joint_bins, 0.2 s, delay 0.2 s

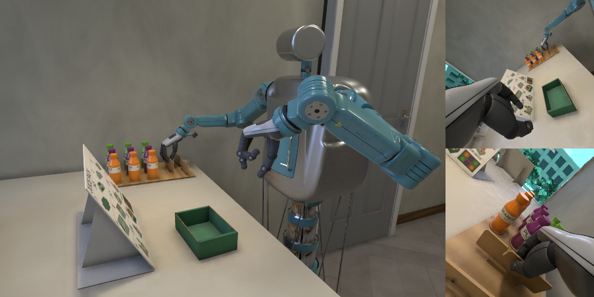R joints -2 58 9 88 67 -49 -13, 452 -532 913, 8 1 -100, 100 6 8, 0, tips 15 40 124, 21 53 125, 4 54 125. L joints 39 71 -6 98 111 -86 -40, 431 377 1170, 10 -17 -98, -49 85 -20, 17, tips 15 -24 124, 15 -70 125, 6 -43 74. Torso joints 371. Base. Camera 738 991 1408, -34 -90 -27, -94 35 2

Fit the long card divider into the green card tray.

125 142 144 141 135 111 140 0 128 128 128 128 128 128 128 128 128 128 128 128 128 128 128 128 46 128 128 128 128 128 128 128 128 128 128 128 128 128
